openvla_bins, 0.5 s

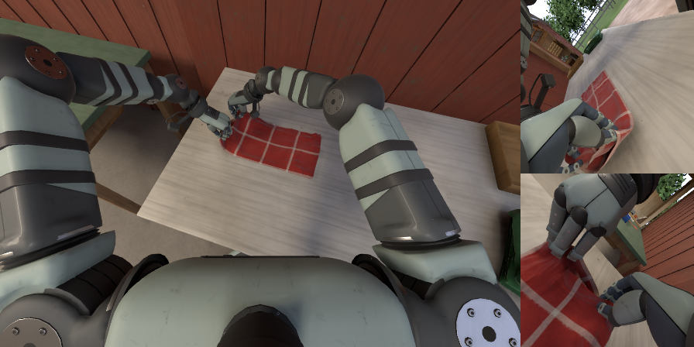R -77 -207 715, -2 44 90, -92 -37 16, 0, tips 14 38 102, 17 49 105, 3 49 104, -11 46 102. L -126 -120 660, 3 44 90, -99 -12 9, 0, tips 12 -35 105, 16 -43 106, 3 -43 106, -11 -39 102. Base. Head 0 64. Camera 1401, 0 -44 -90

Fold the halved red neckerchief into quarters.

129 124 122 128 128 128 0 128 128 128 128 128 128 128 128 128 128 128 128 130 126 122 128 128 128 0 128 128 128 128 128 128 128 128 128 128 128 128 128 128 128 128 128
